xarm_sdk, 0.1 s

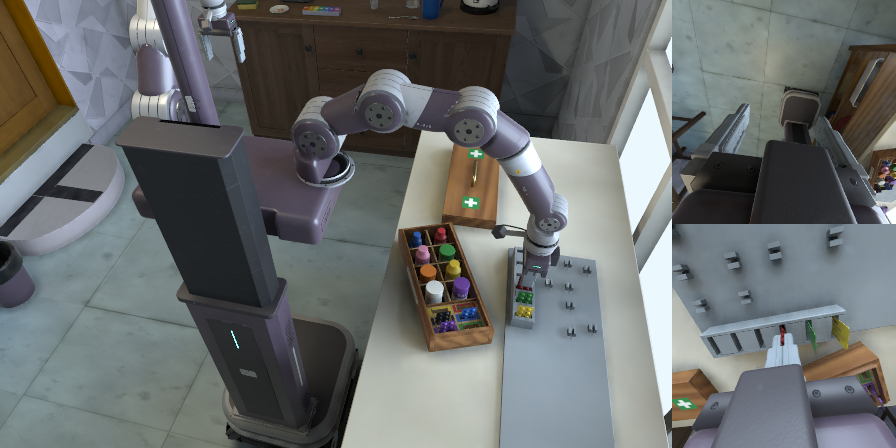R 45 -667 73, 0 1 -100, -100 0 0, 3. L 492 243 338, 0 0 -100, 0 -100 0, 94. Base. Camera -760 -489 1045, 66 23 -72, 26 -96 -7
right.set_servo_cartesian([44.6, -667.2, 72.6, -179.8, 0.3, -89.8])
right.set_gripper_position(31)
left.set_servo_cartesian([492.2, 243.4, 337.7, -179.9, 0.1, 0.0])
left.set_gripper_position(850)
base.move(0.0, 0.0, 0.0)

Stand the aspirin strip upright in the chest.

right.set_servo_cartesian([44.7, -667.0, 95.1, -179.7, 0.2, -89.8])
right.set_gripper_position(50)
left.set_servo_cartesian([492.2, 243.6, 337.7, -180.0, 0.1, 0.0])
base.move(-0.2, -0.1, 0.0)
